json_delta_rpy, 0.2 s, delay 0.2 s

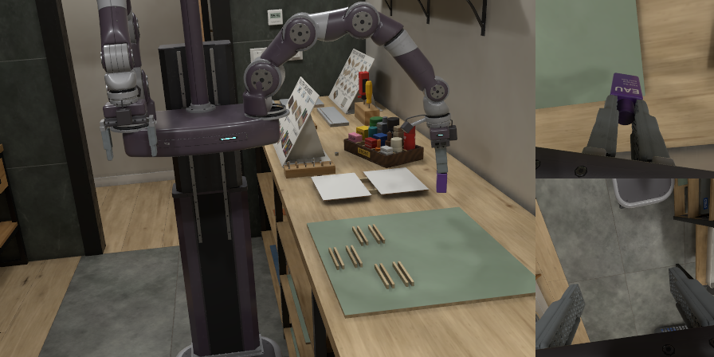R 310 -165 316, 0 0 -100, 0 100 0, 94. L 189 664 152, 4 11 -99, -94 34 0, 19. Base. Camera 1655 40 705, -94 8 -34, 11 99 -7

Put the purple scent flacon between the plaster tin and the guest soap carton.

{"right": {"position": {"x": 0.6, "y": 0.1, "z": -0.2}}, "left": {"position": {"x": 0.5, "y": 0.0, "z": -0.1}, "grip": 0.14}, "base": {"forward": -56.0, "left": 0.0, "turn_left": 0.1}}
